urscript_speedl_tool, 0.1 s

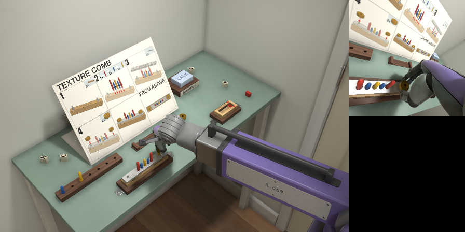R -43 971 883, 0 100 -2, -21 2 98, 21, tips 14 29 122, 25 64 123, 6 65 123, -8 28 67, -16 30 58. Base. Camera 1030, 0 68 74, 100 0 0

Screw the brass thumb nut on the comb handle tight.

speedl(in_tool([0.004, 0.000, -0.001, -0.01, 0.08, 1.29]), a=5)
rq_move(239)
set_thumb([0.000, 0.000, 0.000])
set_index([0.000, 0.000, 0.000])
set_middle([0.000, 0.000, 0.000])
set_ring([0.000, 0.000, 0.000])
set_little([0.000, 0.000, 0.000])
set_base([0.000, 0.000, 0.00])
